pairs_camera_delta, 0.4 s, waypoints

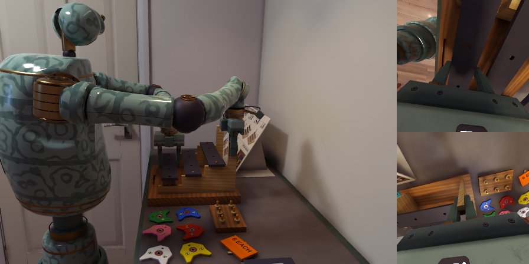R 116 67 1042, -2 97 24, 11 24 -96, 12. L -111 118 1159, -2 97 24, 99 0 11, 54. Base. Camera 504, 2 -97 -24

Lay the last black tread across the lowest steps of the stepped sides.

R: position x=+0 y=+3 z=+1 rotation rx=-0.2 ry=+0.1 rz=-0.2 grip=-12 | L: position x=+2 y=+7 z=+2 rotation rx=+0.0 ry=+0.0 rz=-0.1 grip=-10 | base forward=+0 left=+0 turn_left=+0.0
